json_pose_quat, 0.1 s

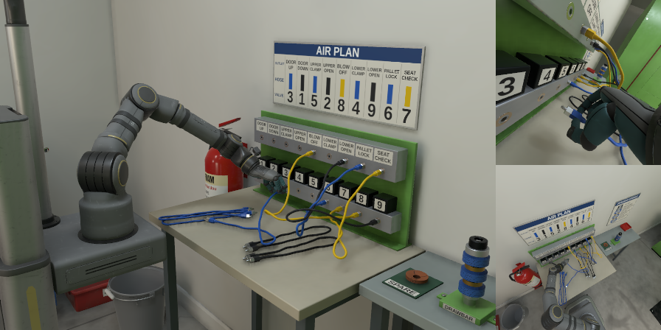R 585 -67 922, 39 -20 -90, 4 -97 23, 1, tips 15 29 89, 15 48 91, 6 38 53. Base. Camera -341 -1123 1426, 58 77 -28, 80 -60 0
{"arm": {"position": [0.585, -0.067, 0.922], "rotation": [0.112, 0.973, 0.042, 0.197], "gripper": 0.001, "thumb": [0.015, 0.029, 0.089], "index": [0.015, 0.048, 0.091], "middle": [0.006, 0.038, 0.053]}, "base": [0.000, 0.000, 0.000]}

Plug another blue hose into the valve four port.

{"arm": {"position": [0.606, -0.075, 0.905], "rotation": [0.150, 0.970, 0.005, 0.192], "gripper": 0.000, "thumb": [0.019, 0.051, 0.074], "index": [0.021, 0.026, 0.075]}}
